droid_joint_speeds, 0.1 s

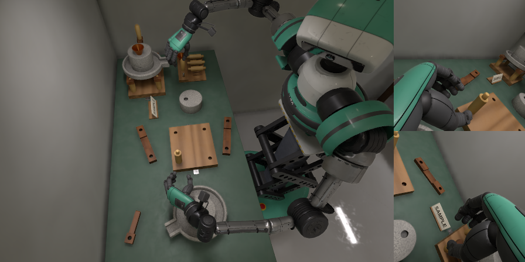R joints 72 88 -55 113 91 -63 -9, 478 -353 284, 7 -12 -99, 85 53 0, 38, tips 16 23 123, 21 75 125, 4 77 125, -12 76 122, -27 78 109. L joints 30 30 -11 83 95 -67 4, 547 141 168, -24 -86 -44, -96 29 -4, 36, tips 15 -21 125, 21 -72 125, 4 -72 125, -12 -73 122, -28 -75 110. Torso joints 259. Base. Camera 548 490 976, -10 -55 -83, -98 17 0

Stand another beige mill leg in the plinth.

[-0.26, 0.52, -0.31, -0.15, 0.83, 0.48, -1.58, 0.63, 0.002, 0.085, -0.016, 0.000, -0.037, -0.007, 0.000, -0.011, -0.003, 0.000, 0.000, 0.000, 0.000, -0.014, 0.002, -0.02, -0.01, 0.01, -0.07, 0.02, -0.01, -0.09, 0.63, 0.000, 0.000, 0.000, 0.000, 0.000, 0.000, 0.000, 0.000, 0.000, 0.000, 0.000, 0.000, 0.000, 0.000, 0.000, 0.000, 0.000, 0.000, 0.00]
